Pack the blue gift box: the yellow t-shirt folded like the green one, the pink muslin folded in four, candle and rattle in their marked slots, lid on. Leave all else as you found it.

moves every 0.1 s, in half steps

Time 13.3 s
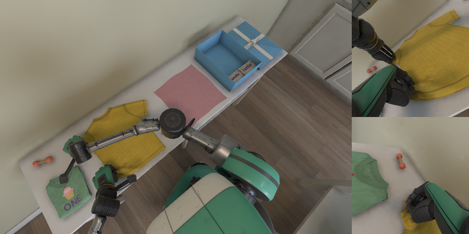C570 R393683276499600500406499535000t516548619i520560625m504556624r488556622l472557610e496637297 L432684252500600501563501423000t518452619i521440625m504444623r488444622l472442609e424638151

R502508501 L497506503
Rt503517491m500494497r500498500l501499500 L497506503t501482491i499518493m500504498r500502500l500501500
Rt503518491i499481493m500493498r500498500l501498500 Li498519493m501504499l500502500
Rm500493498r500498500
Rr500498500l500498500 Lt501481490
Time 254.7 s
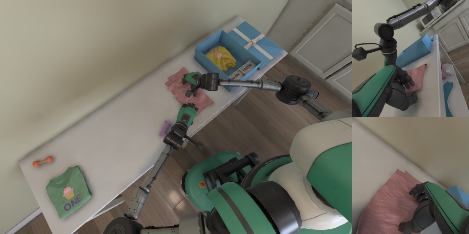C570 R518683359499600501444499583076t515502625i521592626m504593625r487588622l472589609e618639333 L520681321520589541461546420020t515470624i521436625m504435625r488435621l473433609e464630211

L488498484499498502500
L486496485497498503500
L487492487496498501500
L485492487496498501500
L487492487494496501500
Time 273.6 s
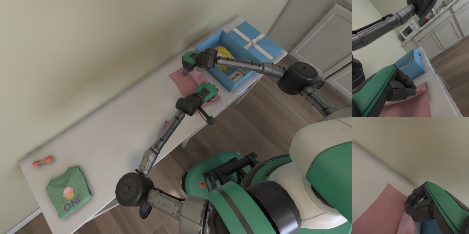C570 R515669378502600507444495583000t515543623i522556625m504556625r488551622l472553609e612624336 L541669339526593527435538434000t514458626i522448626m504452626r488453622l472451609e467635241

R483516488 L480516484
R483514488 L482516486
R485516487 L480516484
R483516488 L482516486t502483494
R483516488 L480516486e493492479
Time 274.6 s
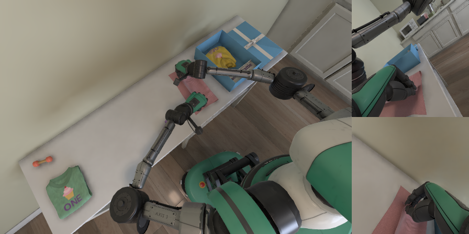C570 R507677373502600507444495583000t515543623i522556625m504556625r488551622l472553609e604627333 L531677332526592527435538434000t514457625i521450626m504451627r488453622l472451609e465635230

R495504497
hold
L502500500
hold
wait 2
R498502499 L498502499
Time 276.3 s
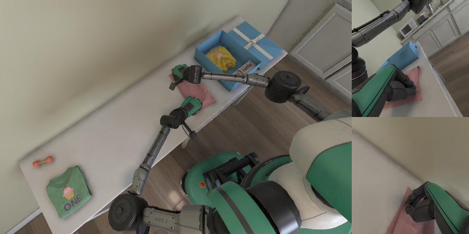C570 R503682370502600506445496583000t515543623i522556625m504556625r488551622l472553609e600628330 L526682329527592527435538434000t514457625i521450626m504451627r488453622l472451609e465635226

R497504497 L495504497
L498500499
hold
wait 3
R500502500
hold
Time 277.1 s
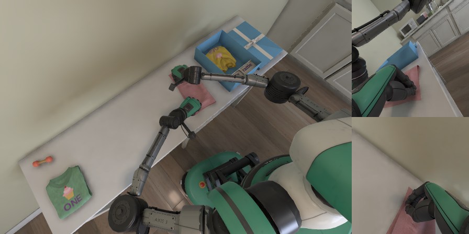C570 R502682369502600506445496583000t515543623i522556625m504556625r488551622l472553609e599629330 L525682329527593527435538434000t514457625i521450626m504451627r488453622l472451609e465635225

R500504500
R498500500t501508497i499494498m500497498l500501500
R499498502t500501499i499497499m500499499r500503500l500504500
R497496503t500492501i500503500m500504500r500507500l499508500
R497496505t500490502i500505500m500505500r500507499l501507500
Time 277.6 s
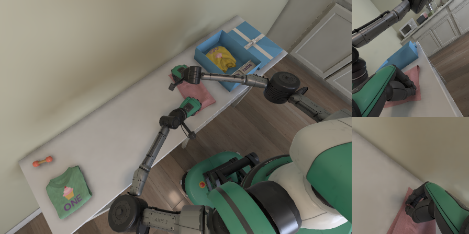C570 R502682370502600506445496583001t515541623i521557625m504557625r488554622l472557609e599629329 L525682329527593527435538434000t514457625i521450626m504451627r488453622l472451609e465635225

R497496505t500489502i500506500m500506500r500508500l500508500
R497498505i500505500m500505500r500507500l501506500
R497500505t500495500i500504500m500504500r500507500l500506500
R497500505t500496500i500504501m500504501r500505500l500505500 L500500500
R497500505t500496500i500504500m500504500r500504500l500504500
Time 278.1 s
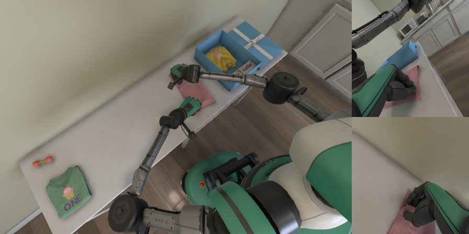C570 R501682371502600506445496583021t515529624i521565625m504565625r488566621l473567609e598628329 L525682329527593527435538434000t514457625i522450626m504451626r488453622l472451609e465635225

R497498505t500496500i500504500m500504500r500504500l500504500
R497498505t500496500i500504500m500504500r500504500l500504500
R497498505t500496500i500504500m500503500r500504500l500504500
R497500503t500496500i500504500m500504500r500504500l500504500
R497498505t500496500i500504500m500504500r500504500l500504500
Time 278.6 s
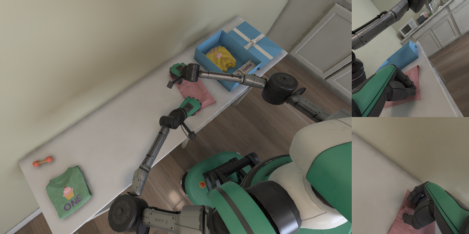C570 R500682372502600506445496583033t515523624i521571625m504571625r488572621l473574609e596628328 L525682329527593527435538434000t514457625i522450626m504451626r488453622l472451609e465635225

R497498505t500496500i500504500m500504500r500504500l500504500
R497498505t500496500i500504500m500503500r500504500l500504500
R497500505t500496500i500504500m500504500r500504500l500504500
R497500505t500496500i500504500m500504500r500503500l500503500
R497498505t500496500i500504500m500504500r500503500l500503500
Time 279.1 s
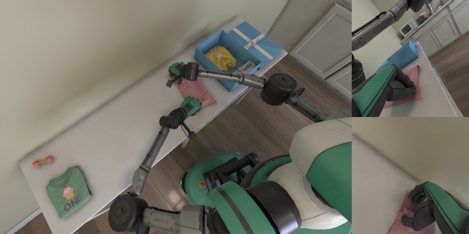C570 R499682374502600506445496583045t515517624i521577625m504577625r488578621l472580609e595628327 L525682329527593527435538434000t514457625i522450626m504451626r488453622l472451609e465635225

R497498505t500496500i500504500m500504500r500504500l500504500
Rt500496500i500504500m500504500r500504500
R499500504t501496500i500504500m500504500r500504500l500503500
R497500503i500502500l500503500
Rt500498500l500502500
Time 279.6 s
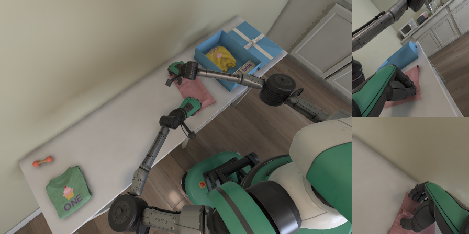C570 R499682375502600506445496583057t515511624i521583625m504583625r487583621l472585609e593627326 L525682329527593527435538434000t514457625i522450626m504451626r488453622l472451609e465635225

R500498500t500499500
hold
hold
hold
R502494500498498500500t500501500r500498500l500498500
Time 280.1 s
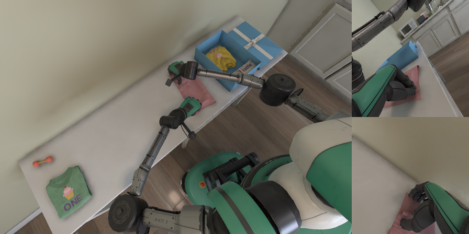C570 R499682375502600506445496583058t515511624i521583625m504584625r487584621l472586609e593627326 L525682329527593527435538434000t514457625i522450626m504451626r488453622l472451609e465635225

R504486499497498503500t500505500i500497500m500499500r500497500l500496500
R508478500495496503500t500502500i500498500m500498500r500498500l500497500e518488516
R512476499493496504500t500502500m500499500r500496500l500496500
R516482498494494501500t500507500i500496500m500497500
R517490496496494501500t500504500i500495500m500495500r500496500l500495500
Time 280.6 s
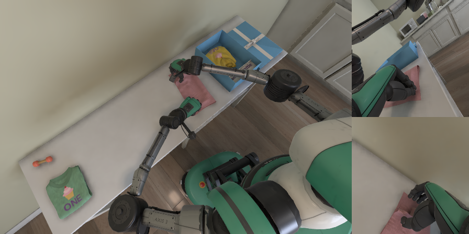C570 R501678374499600502441498581048t515517625i521579625m504581625r488578621l472580609e598626330 L525682329527593527435538434000t514457625i522450626m504451626r488453622l472451609e465635225

R519496495498494500500t500504500i500495500m500495500r500496500
R519498495498496500500t500504500i500495500m500495500r500495500l500495500
R520500497498496499500i500495500m500495500r500495500
R519500495500494498500t500504500i500495500m500495500r500495500l500495500
R517500496500494500500t500504500i500496500m500495500l500497500
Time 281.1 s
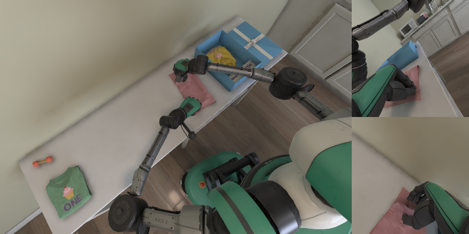C570 R506677373500600501438499578035t515522625i521571625m504573625r488571622l472573609e604627333 L525682329527593527435538434000t514457625i522450626m504451626r488453622l472451609e465635225

R517502496500496500500i500498500m500499500
R511512495498498500500t500508498i500496499m500498499
R507520496498498499500t500502500i500499500m500499500
R503522497t500499500m500498500
R501516498
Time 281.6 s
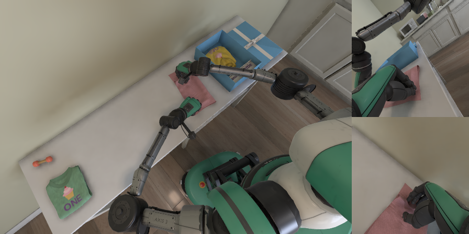C570 R508681372500600500436500577029t515526624i521569625m504570625r488570621l472572609e607628334 L525682329527593527435538434000t514457625i522450626m504451626r488453622l472451609e465635225

R502508500i500501500
hold
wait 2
R500500500
R500502498
R500504498502500501500
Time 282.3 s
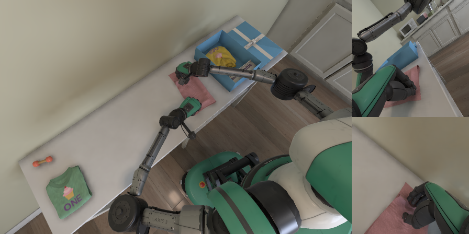C570 R508682372500600500436500577030t515525624i521569625m504569625r488570621l472572609e607629333 L525682329527593527435538434000t514457625i522450626m504451626r488453622l472451609e465635225

R500504498
R502504500503500503500
R502504500
R502506500
R500506500
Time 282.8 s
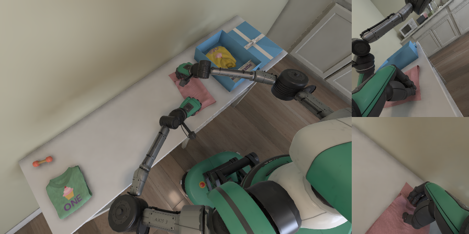C570 R508683372498600501436498577030t515525624i521570625m504569625r488570621l472572609e609630334 L525682329527593527435538434000t514457625i522450626m504451626r488453622l472451609e465635225

R500506500t499497500i500502500m500502500r500502500l500502500
R499508502
R499506504t500495500i500503500m500504500r500503500l500503500
R499506504500500498500t500494500i500503500m500505500l500503500
R497506505t500493501i500503500m500505500r500503500l500503500
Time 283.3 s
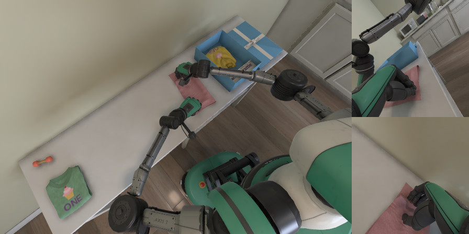C570 R508683373499600501436498577037t515521624i521573625m504573625r488573622l472576609e608630333 L525682329527593527435538434000t514457625i522450626m504451626r488453622l472451609e465635225

Rt499492501i500503500m500506501r500503500l500503500
R499504504t499492501i500504500m501506501r500503500l500503500
R499506504t500491500i500504500m501506500r500503500l500503500
R497506505m500505500r500503500l500503500
R497504505t500491500i500503500m500506500r500504500l500503500
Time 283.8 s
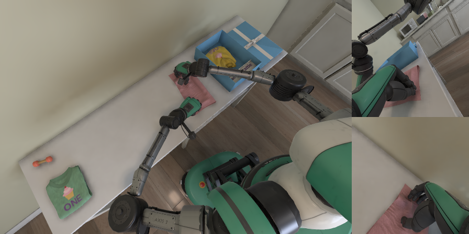C570 R507683374499600501436499577050t515514624i521578625m504581625r487578622l472580609e606630333 L525682329527593527435538434000t514457625i522450626m504451626r488453622l472451609e465635225

Rt500491500i500503500m500505500r500504500l500504500
R497504503500500498500t500491500i500504500m500506500r500504500l500504500
R497504503t500492500i500504500m500506500r500504500l500503500
R497504505t500493500i500504500r500503500l500503500
R497504505t500494500i500505500m499507501r500504500l500504500 L500500500
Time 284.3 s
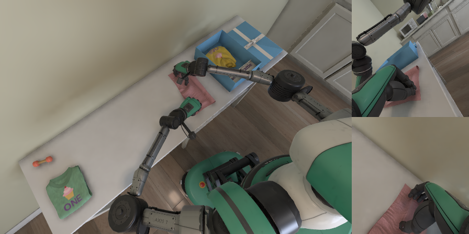C570 R506683375500600501436499577065t515504624i521583625m504586625r487584622l472586609e604629332 L525682329527593527435538434000t514457625i522450626m504451626r488453622l472451609e465635225

R497504505498500500500i500505500
R497504505t500495500i500508500m499507501r500504500l501501500
R497504505t500497500l501500500
R497506505t500501500i500501500m500503500r500501500
Rt500509500i500493500m501498500r500494500l500496500
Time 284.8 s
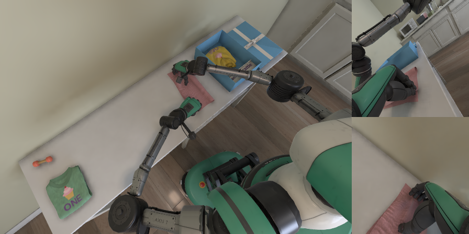C570 R505683376499600501436499577075t515500624i521589625m504591625r487588622l473588609e603629331 L525682328527593527435538434000t514457625i522450626m504451626r488453622l472451609e465635225

R500504502t501515500i500490500m501495500
Rt501517500i500490500m500495500
Rt500513500i500493500m500494500r500496500l500497500
Rt500508500i500495500m500495500r500495500l500495500
Rt499505500m500495500r500494500l500494500
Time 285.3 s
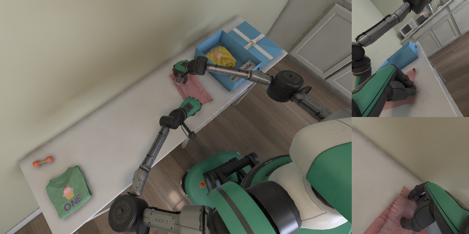C570 R505683376499600500436500577054t516513624i521578625m504584625r487580622l473582609e603629331 L525682329527592527435538434000t514457625i522450626m504451627r488453622l472451609e465635225

Rt500503500i500497500r500495500l500495500
Rm500497500r500496500l500496500
Rt500502500r500497500
R500496500i499500500r500499500l500499500
R500490500t499501499i500502500m500501500r500503500l500503500
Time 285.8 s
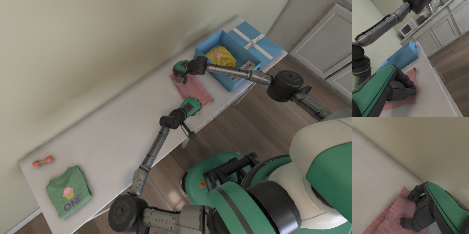C570 R505683376500600500436500577050t516513625i521576625m504580625r487574622l473576609e603629331 L525682329527593527435538434000t514457625i522450626m504451627r488453622l472451609e465635225

R502480500t499499500i500505500m500502501r500508500l500507500
R504470499i500506500r500508500l500508500
R510464500t500499500i500503500r500504500l500504500
R516464498r500501500
R521466501502502501500t500501500i500499500m500499500r500499500l500499500
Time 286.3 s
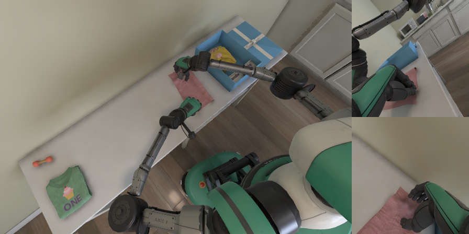C570 R508675376500600500436499577055t515512624i521581625m504582626r487582622l473584609e606627333 L525682329527592527435538434000t514457625i522450626m504451627r488453622l472451609e465635225

R520466499t500501500
R520466499502500501500t500503500i500499500r500499500l500499500
R520466499t500508499i500497500m500498499
R520470499502500501500t500502500i500499500r500499500l500499500
R516476500t500499500i500499500m500499500
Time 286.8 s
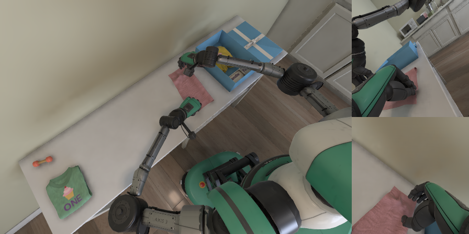C570 R513667376498600503437496577048t515517624i521579625m504580625r487580622l473582609e612625336 L525682329527592527435538434000t514457625i522450626m504451627r488453622l472451609e465635225

R510484500
hold
hold
hold
L496498499
L491498498
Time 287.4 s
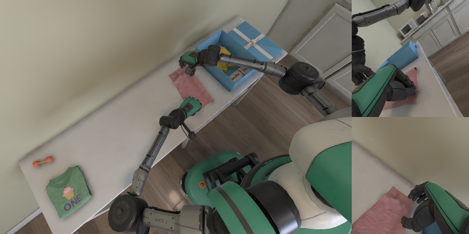C570 R514666376498600503437497577050t515515624i521579625m504580625r487580622l473582609e614624337 L525682329527592527435538434000t514457625i522450626m504451627r488453622l472451609e465635225

L486500495
L484500494
L485498496497500505500t502489496i499506498m500503498r500498500l500498500
L489498497492500508500t501494498i499504499m500501498
L494500499487500513500t501504499i500495500m500493499r500493500l500492500
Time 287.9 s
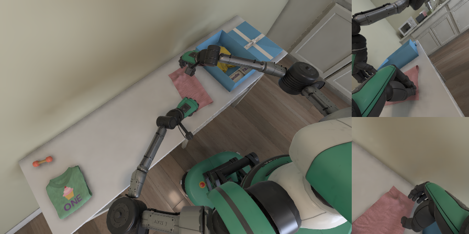C570 R514666376498600503437497577050t515515624i521579625m504580625r487580622l473582609e614624337 L522682327524594525434535433000t514457625i521450626m503451626r488451622l472450609e464634224

L496500499485500514500t501501499i500499500m501498499r500497500l500496500
L496500499483500516500t501506499i500493499m501493499r500493500l500494500
L496500499485500516500t502501499i500494500m500499500r500498500l500498500
L496498499487500513500t502507499i500488497m500494500r500493500l500494500
L493498498490500511500t500503500i500495499m500498500r500497500l500497500
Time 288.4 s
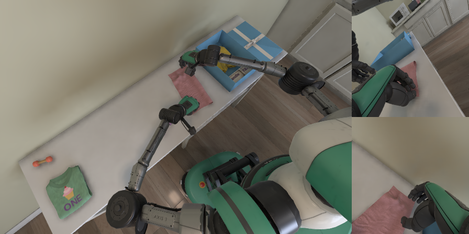C570 R514666376498600503437497577050t515515624i521579625m504580625r487580622l473582609e614624337 L520682327512598513431517430004t515463624i521443625m504444625r487444622l472442609e464632229

L493500496494500508500t500507500i500494500m500493500r500492500l500493500
L493502496495500505500r500495500l500494500
L492502494t500506500i500495501m500493500r500493500l500493500
L492500494498500500500t500503500i500497500m500497500r500497500l500496500
L489500490t500504500i500497500m500496500r500496500l500496500
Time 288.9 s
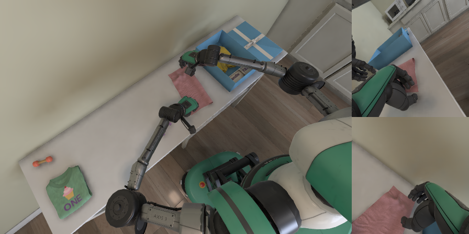C570 R514666376498600503437497577050t515515624i521579625m504580625r487580622l473582609e614624337 L518682325508599509430512429021t515471624i521435625m504435625r487435622l472433609e464631229

L487500489i500498500
L487500491
L492500494
L495500497
hold
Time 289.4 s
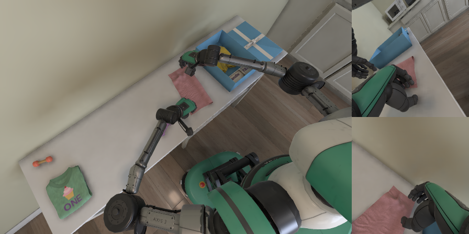C570 R514666376498600503437497577050t515515624i521579625m504580625r487580622l473582609e614624337 L515683324508599508430512429025t515473624i521433625m504433625r487432622l472430609e463630227

hold
hold
L491490498503500497500t500501500i500498500m500499500r500499500l500499500
L483478498507500494500t500503500i500497500m500497500r500498500l500497500
L475472498508500492500m500498500r500498500l500498500
L471472501508500492500m500498500r500498500l500498500
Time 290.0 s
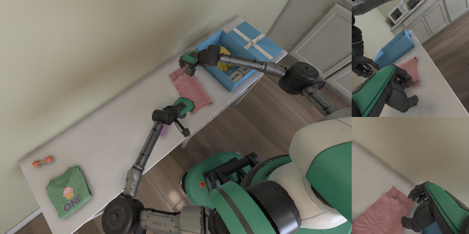C570 R514666376498600503437497577050t515515624i521579625m504580625r487580622l473582609e614624337 L512679324511599512431516430030t515476624i521431625m504431625r487430622l472428609e462629224

L464480515510498491500
L458486531510494491500i500499500m500499500r500499500l500499500
L454492540510492489500
L455492542510492489500t500501500i500499500m500499500r500499500l500499500e501506514
L456494539510492491500
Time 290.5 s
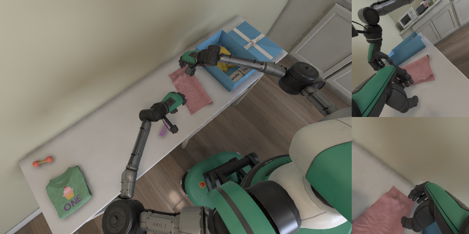C570 R514666376498600503437497577050t515515624i521579625m504580625r487580622l473582609e614624337 L502676331519596521436528429032t515476624i521429625m504429625r487429622l472427609e463630224

L456492539510492491500t500502500i500499500m500499500r500499500l500499500
L454492540510492491500l500499500
L456494539510492491500
L457500541512494491500
L458506545514496490500
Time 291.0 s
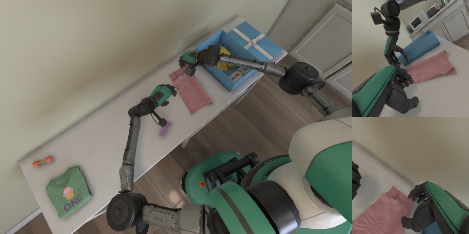C570 R514666376498600503437496577050t515515624i521579625m504580625r487580622l473582609e614624337 L491674342525592531443540428035t515478624i521428625m504428625r487428622l473426609e464634228

L458512547516498488500
L458512547516498488500
L458512547516496488500
L458510547516496488500e524522548
L463510542514496490500
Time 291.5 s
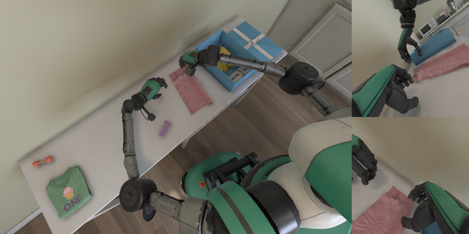C570 R514666376498600503437497577050t515515624i521579625m504580625r487580622l473582609e614624337 L482676353533585542449553433035t515478624i521428625m504428625r487428622l472426609e470642239

L470506536513498493500
L478508526509498494500
L484504518
hold
L499498502502500500500
